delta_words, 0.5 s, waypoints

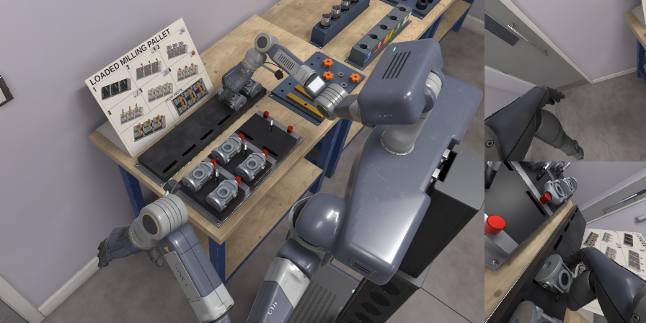R -2 1174 1148, -26 94 22, -64 0 -77, 49, tips 15 16 125, 23 79 125, 6 79 125, -10 42 56, -22 42 51. L -212 944 413, 7 99 -13, 97 -10 -24, 96, tips 15 12 123, 21 -106 124, 4 -106 125, -13 -107 122, -28 -104 102. Base. Camera 1215, 3 81 59, 100 -3 0

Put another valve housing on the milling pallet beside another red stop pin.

R right 7 up 83 near 11 cw 8 close 15t504542486i498476495m499479494r500500500l501500500 L right 0 B500500500
